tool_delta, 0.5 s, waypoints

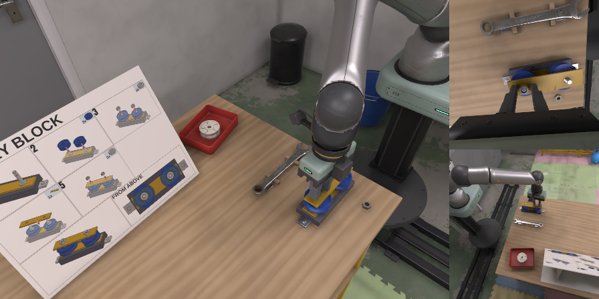R 166 584 430, 0 100 0, 76 0 64, 26. Camera 662, -5 72 69, 100 6 0

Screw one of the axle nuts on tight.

R500500500499500370500
